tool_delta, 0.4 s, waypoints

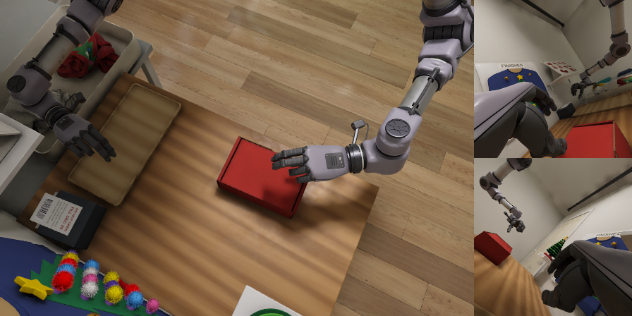R -356 763 287, 55 61 -57, 54 -78 -31, 31, tips 15 24 124, 23 70 125, 5 69 126, -11 40 66, -27 38 59. L 91 728 246, -71 70 3, 70 70 18, 51, tips 15 -14 124, 24 -80 125, 5 -80 125, -11 -40 66, -27 -38 59. Base. Camera 890, -3 94 34, 100 3 0

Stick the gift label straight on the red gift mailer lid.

R499500499500500500499t500500500i500500500m500500500r500500500l500500500 L500499501500500500499t500500500i500500500m500501500r500501500l500500500 B553392534
